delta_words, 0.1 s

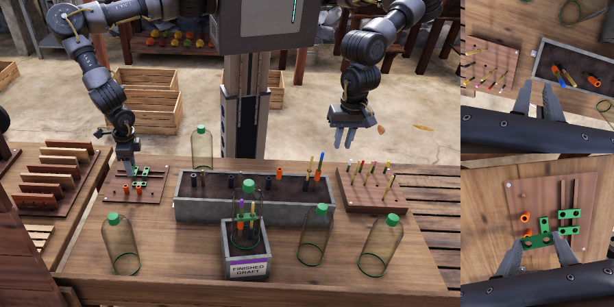R -327 797 899, 0 100 0, -10 0 100, 49. L 335 618 809, 0 100 1, -100 0 -1, 20. Base. Camera 1689, 1 63 77, 100 -2 0

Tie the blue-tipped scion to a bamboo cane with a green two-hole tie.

R right 43 up 9 near 37 ccw 7 close 6 L right 47 down 23 away 4 ccw 3 B500500500
